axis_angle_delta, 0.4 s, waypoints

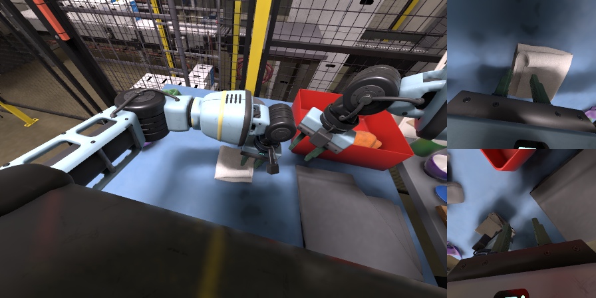R 484 -141 139, 0 18 -98, -41 -90 -16, 43. L 463 -6 42, -2 19 -98, -9 98 20, 38. Base. Head 14 54. Camera 184 18 501, 56 14 -81, 25 -97 0

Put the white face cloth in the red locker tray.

right position: 0.0 0.0 0.0; gripper: 4.4
left position: -0.2 0.5 4.0; rotation: -0.89 -0.10 0.44 6.9; gripper: 4.2
base: 0.0 0.0 0.0
